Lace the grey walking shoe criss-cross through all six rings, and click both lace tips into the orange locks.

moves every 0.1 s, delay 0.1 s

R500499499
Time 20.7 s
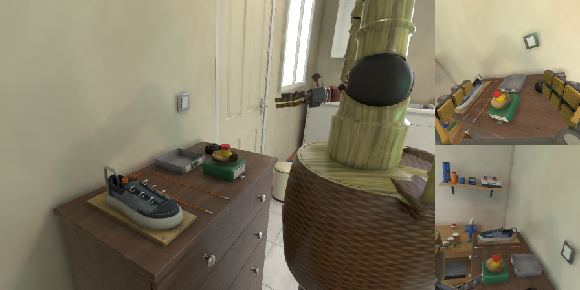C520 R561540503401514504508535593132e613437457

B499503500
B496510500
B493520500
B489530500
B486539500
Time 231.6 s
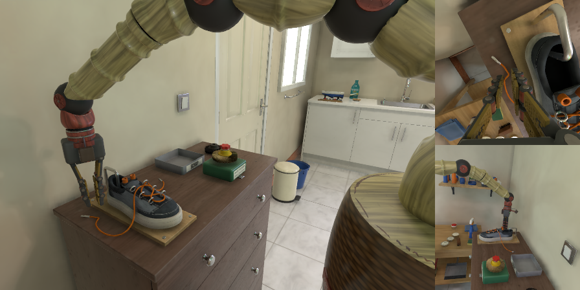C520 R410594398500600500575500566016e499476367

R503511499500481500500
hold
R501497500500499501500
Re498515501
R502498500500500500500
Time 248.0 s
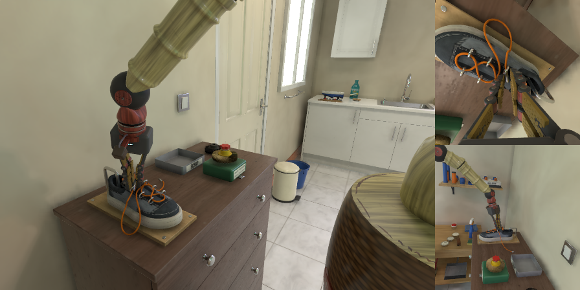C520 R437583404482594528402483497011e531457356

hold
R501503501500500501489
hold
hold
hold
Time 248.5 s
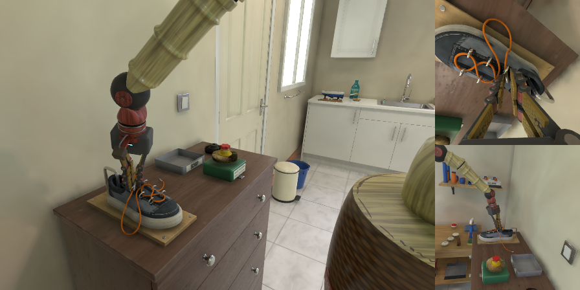C520 R437583404482594529402482497011e530457356

hold
hold
hold
hold
hold
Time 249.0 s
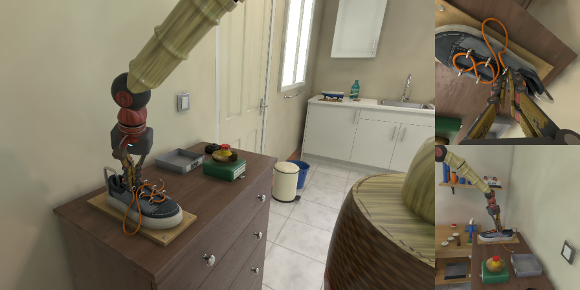C520 R437583404481594528402481497005e531457357

hold
R503500500503500499500
R503498500506501499500
R503496500509502500500
R503495501512502500500
R502494501514502500500
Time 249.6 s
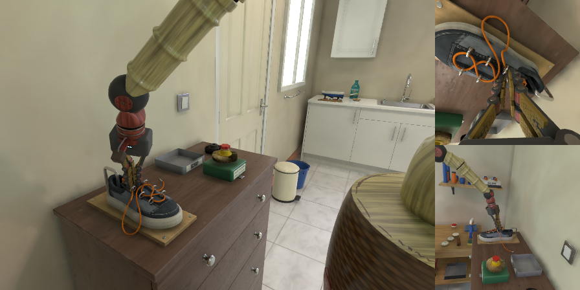C520 R437583405482592535402482497005e531458354

R502493502514504500500
R502491504512507501500
R504491506510509501500
R506487510508509499500
R507483514506508496500
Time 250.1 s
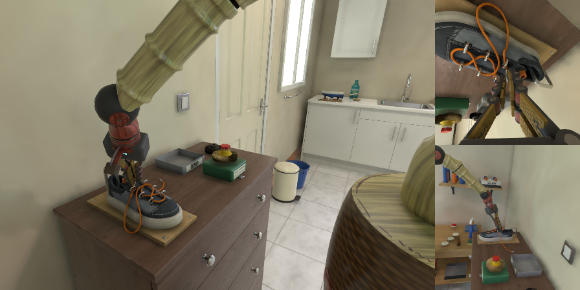C520 R438580406485583553402482501005e531462349

R506478518502505492500
R504473521500502490500
R503468521499499489500
R502465519500497490500
R501460513503495493500e499492503
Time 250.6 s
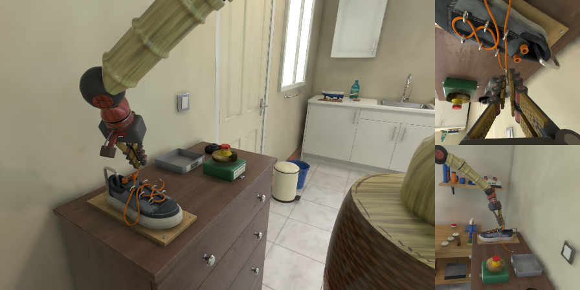C520 R439571414499581559401492508005e528460351

R499455509505493497500e506489498
R498453505505492500500e510486496
R497454504505493501500e509486496
R498461503504495500500
R498466504503496500500
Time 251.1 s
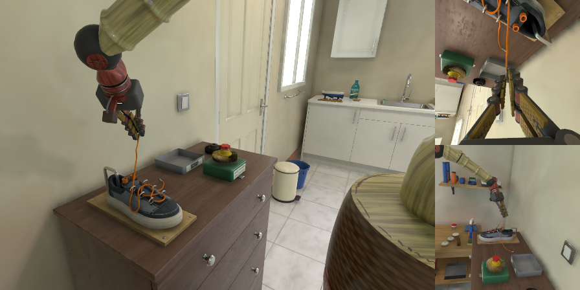C520 R439548419497577564400499497005e534451350

R498467504502496500500
R498466504502496500500
R499465503502496500500
R500465503502497501500
R500466503502497501500
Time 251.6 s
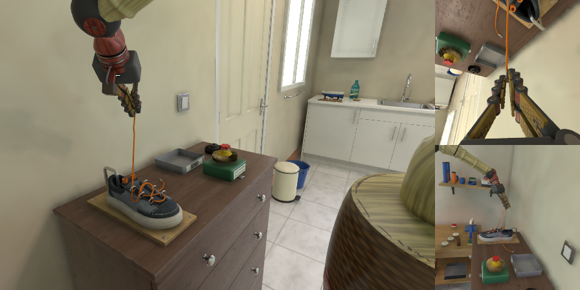C520 R437531421493574567401500489005e538445349

R499466503503496500500
R498466503503496500500
R498466503502496500500
R499466504502497500500
R500468504502497500500
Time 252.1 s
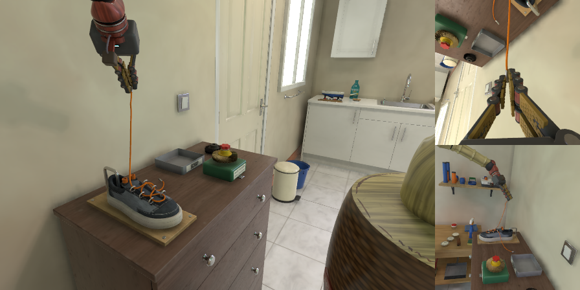C520 R436515422488571569402500483005e543439348

R500479502
R501489501501499501500
hold
hold
hold
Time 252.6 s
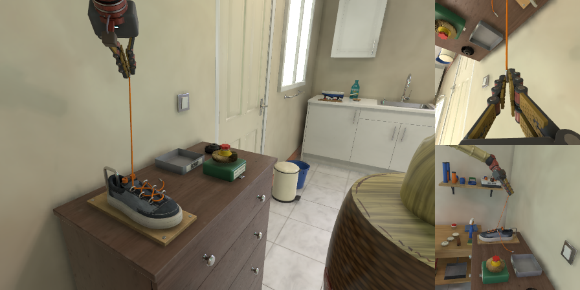C520 R435506423485569570402500480005e545436347

hold
R492505483498489499500
R484513465496477498500
R480517454495471497500
R480518453494471497500
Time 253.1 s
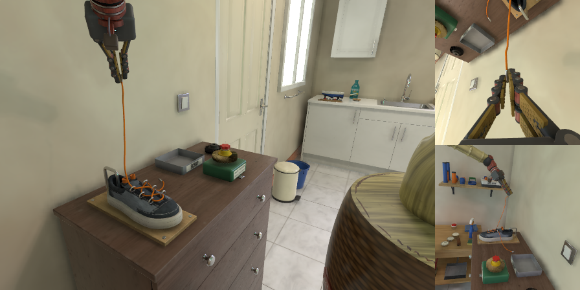C520 R431510415474572565408501461005e548435346

R479521454494471497500
R480526455494471497500
R483531456494472495500
R487534457493474492500e486504502
R490538459492476489500
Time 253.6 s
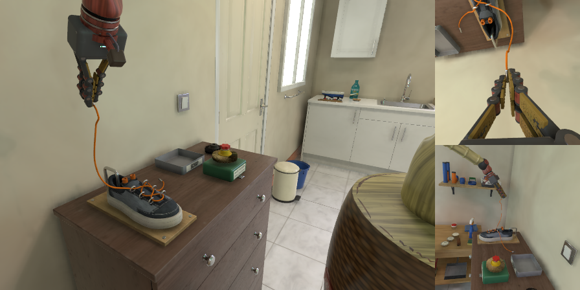C520 R421523392454579540436502423005e550432343

R493542460492478487500
R495545462493480487500
R497546464493481487500
R499547466493481487500
R500547469493481486500
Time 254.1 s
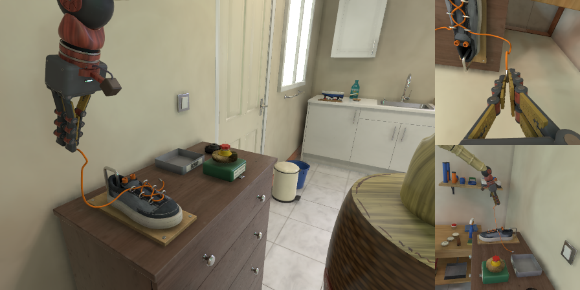C520 R417544373463592515468503405005e539437344

R503550477493487486500
R505553487494494487500
R510555501495502488500
R512552511497506488500
R513550519497509487500
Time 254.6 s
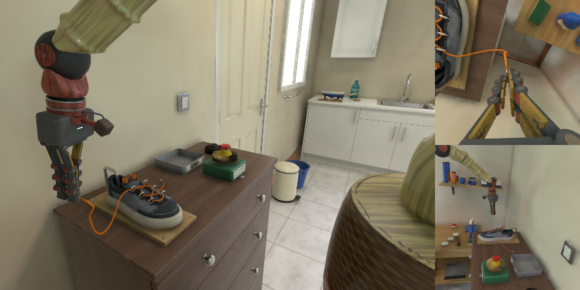C520 R418568365482598503481499402005e522450347

R510549523497510487500
R502543528498512491500
R494537531499514496500
R487528533500515500500
R484524534500515501500
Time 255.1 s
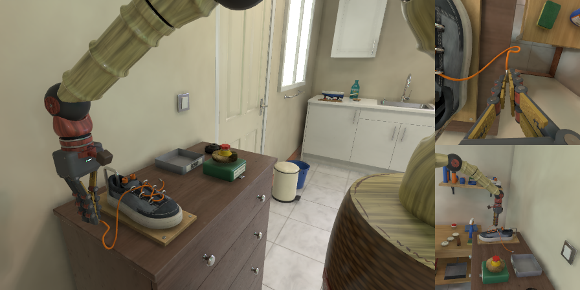C520 R419594379501600499460500408005e508469355

R480517533501512502500
R478514529501509501500
R476510525
R476508521
R478506519
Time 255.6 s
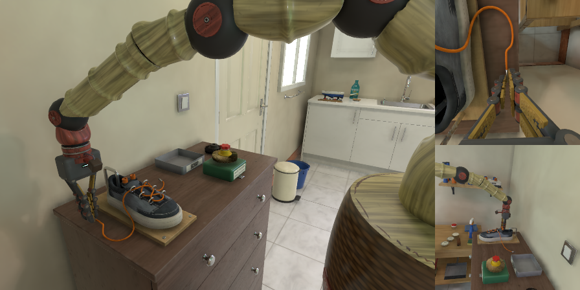C520 R409602392501600499446500416005e500487364

R480504516
R486505512
R491506507500500501510
R497505503
hold
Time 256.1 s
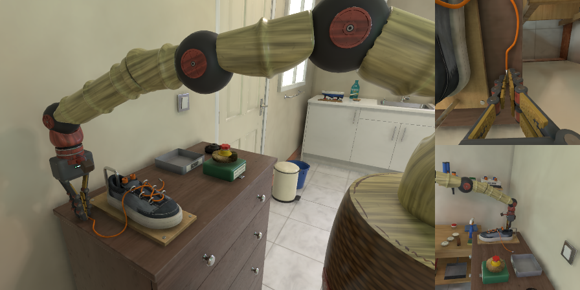C520 R399607400501600499446500416005e494503368

hold
hold
hold
hold
hold
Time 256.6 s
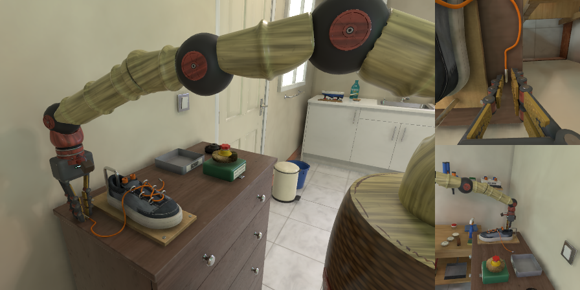C520 R399607400500600499446500416016e494504368

hold
hold
hold
hold
hold
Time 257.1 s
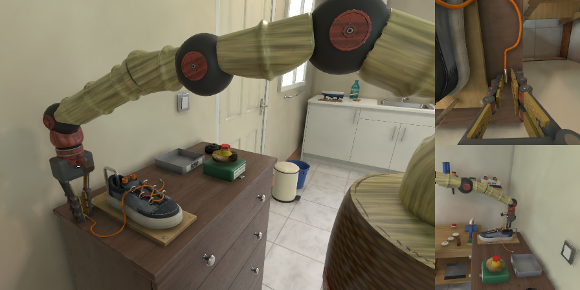C520 R399607400500600500446500416016e494504368

R503497499500500500506
R506488496e501502498
R511478493
R517473489
R522479487
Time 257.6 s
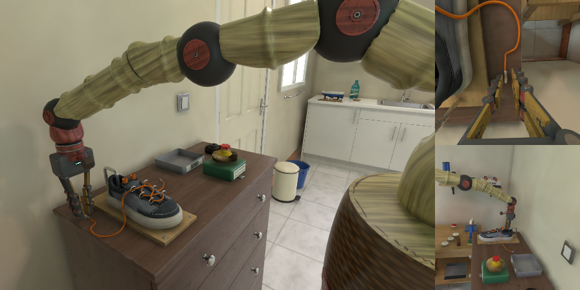C520 R400603399500600500446500416018e496499367

R517489490
R508496495
R501500499
hold
hold
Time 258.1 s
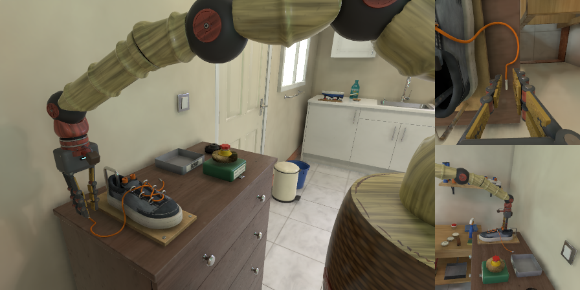C520 R406599395500600500446500416022e499489365

hold
hold
R503496499
hold
R502497499
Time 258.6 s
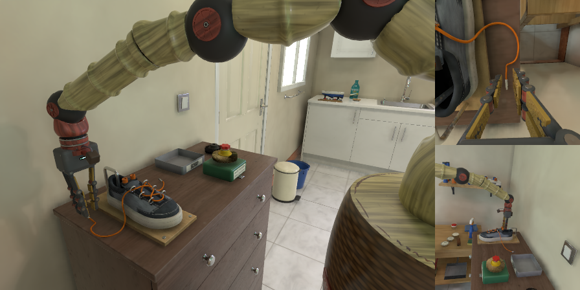C520 R406598395500600500446500416022e499489365

hold
hold
R501499500500500500496
R499507503500499500500
R498515507500498500500
R498519507500498500500
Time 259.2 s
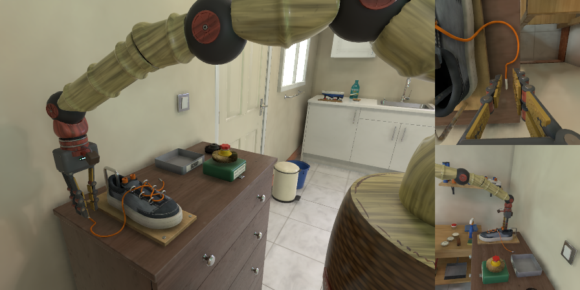C520 R405600396500600500447500415020e499490365

R499515504
R500511501
R503509500
R503505499
hold
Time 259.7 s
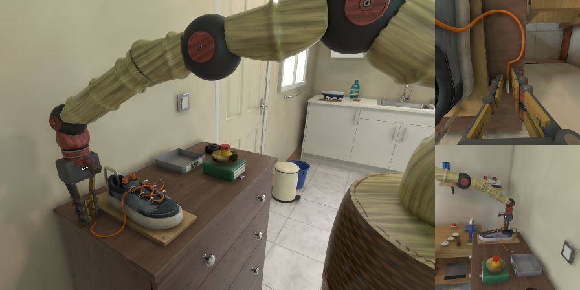C520 R404607398500600500448500415018e497496367

hold
R504504499
R505505498500500500491
R505505498500500500491
R505505498500500499491
hold
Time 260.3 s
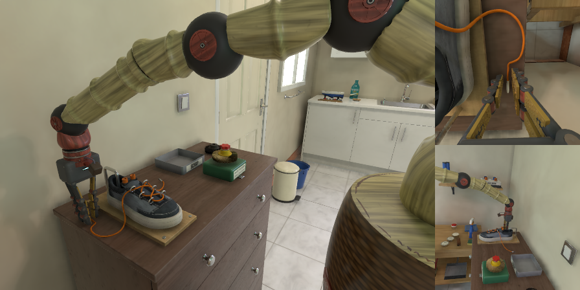C520 R404607398499600500448500415018e498496367

R505504498499500499486
hold
hold
hold
hold
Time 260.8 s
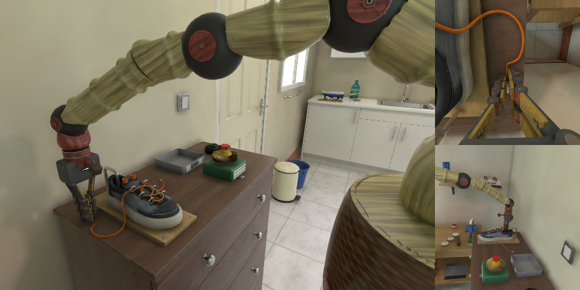C520 R404607397499600500448499414005e498496367

hold
R506492495500510499500
R507482491500521499500
R503475488501532500500
R501475488500538500500
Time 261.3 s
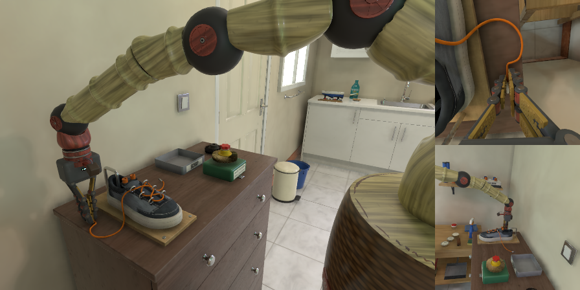C520 R406605396500600500437500422004e499493366

R498479489500541499500
R497480492500541499500
R496480495500541500500
R497480496499542500500
R498478498495541500500
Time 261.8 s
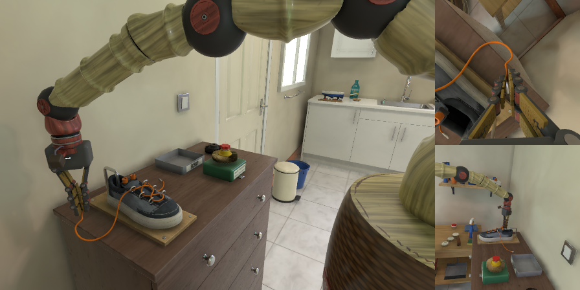C520 R405595391500600500404500473004e499486363

R500478500491539501500
R501478504486538504500
R503478507483537507500
R505478508482536511500
R507479509483536513500
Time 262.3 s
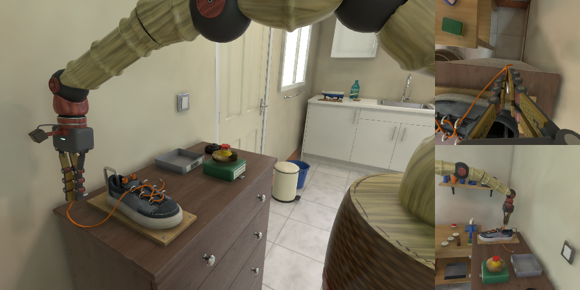C520 R403585391494599487409500541004e503479368

R509479509485536515500
R511480509487536516500
R512481508490536518500
R514481507492534519500
R518482507492523521500
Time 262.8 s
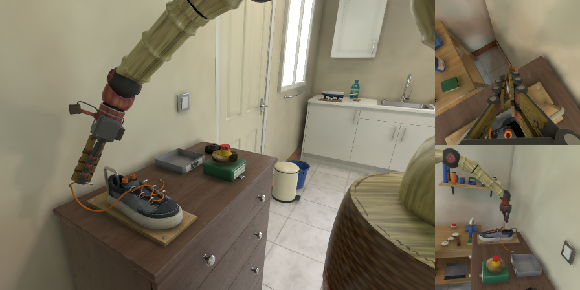C520 R407575396453585477456500590004e521462371

R521481506493512523500
R523482507494505525500
R526481508493502530500
R531481509492500535500
R534488513492500539500
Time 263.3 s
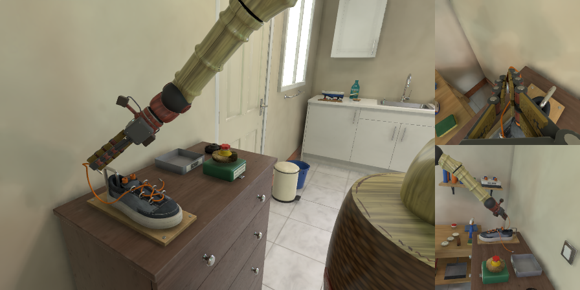C520 R418566400419556482479501598004e544463367

R534498518493500541500e504553528
R529516519494500533500e487551537
R520530516496501521500
R511528508498500510500e485532524
Re490514513
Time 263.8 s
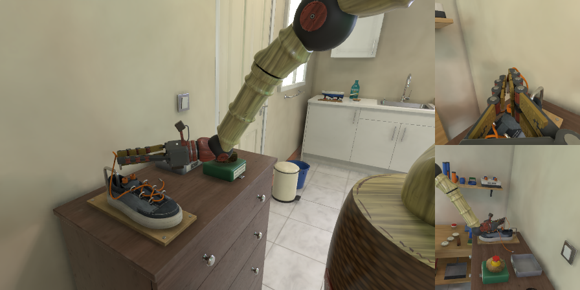C520 R431568408402505479479501598004e548486379

R503498497
hold
hold
hold
hold
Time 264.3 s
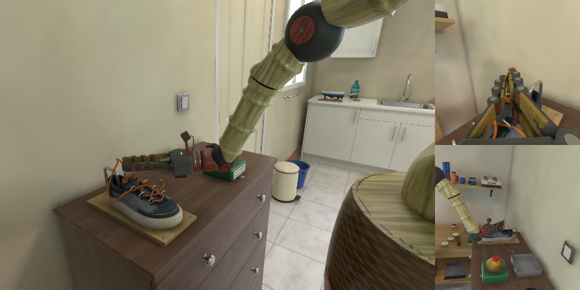C520 R434573409402500479479501598004e546489381

R499500500
R498500499
R498500499
R499499498
hold
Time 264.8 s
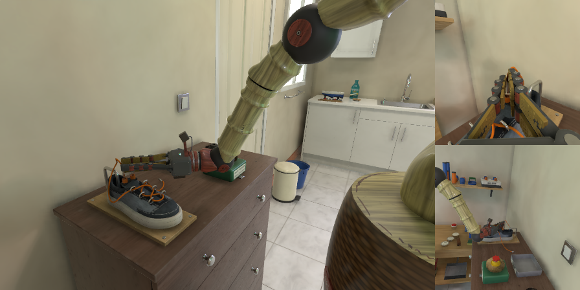C520 R432574409402500478478501598004e545490382

hold
R501498499
R501498499
R502499499
R504500498
R504502498
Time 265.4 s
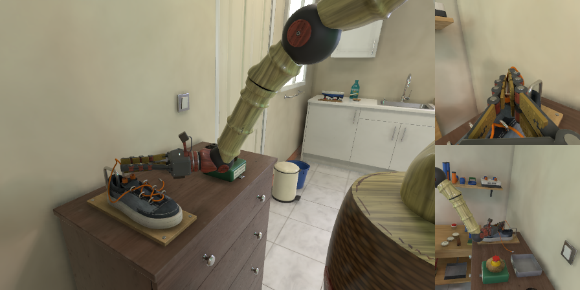C520 R432574409402500478478501598004e545490382

R503504498
R501505498
R501505499
R501506499
R501508499
